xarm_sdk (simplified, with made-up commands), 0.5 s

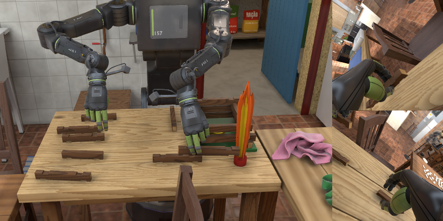R 537 -259 118, -1 1 -100, 100 1 -1, 31, tips 14 24 124, 23 70 125, 6 69 125, -10 40 66, -21 39 60. L 701 43 113, 0 24 -97, -100 0 0, 13, tips 15 -33 124, 23 -61 125, 6 -61 125, -10 -40 60, -21 -39 54. Base. Camera 1632 -93 733, -89 4 -46, 5 100 -1
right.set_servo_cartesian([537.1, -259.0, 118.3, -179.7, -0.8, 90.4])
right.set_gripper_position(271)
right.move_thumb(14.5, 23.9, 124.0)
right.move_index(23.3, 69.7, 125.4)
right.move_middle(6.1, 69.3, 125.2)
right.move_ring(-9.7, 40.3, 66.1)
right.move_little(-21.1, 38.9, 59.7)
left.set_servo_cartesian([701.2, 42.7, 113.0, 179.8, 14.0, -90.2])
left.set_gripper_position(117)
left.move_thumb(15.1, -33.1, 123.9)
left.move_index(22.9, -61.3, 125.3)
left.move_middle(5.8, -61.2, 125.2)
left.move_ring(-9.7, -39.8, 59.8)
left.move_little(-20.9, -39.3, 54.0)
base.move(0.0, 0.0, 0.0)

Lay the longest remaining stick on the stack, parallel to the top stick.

right.set_servo_cartesian([537.1, -258.0, 119.2, -179.7, -0.7, 90.5])
right.set_gripper_position(275)
right.move_thumb(14.6, 23.9, 124.0)
right.move_index(23.3, 69.8, 125.4)
right.move_middle(6.0, 69.8, 125.3)
right.move_ring(-9.8, 40.3, 65.5)
right.move_little(-20.9, 38.8, 59.7)
left.set_servo_cartesian([616.0, -5.1, 151.5, 180.1, 14.3, -90.1])
left.set_gripper_position(1)
left.move_thumb(17.0, -48.3, 118.6)
left.move_index(21.9, -53.7, 123.0)
left.move_middle(5.5, -53.6, 122.0)
left.move_ring(-9.6, -41.2, 56.6)
left.move_little(-21.1, -40.3, 51.7)
base.move(0.0, 0.1, 0.0)
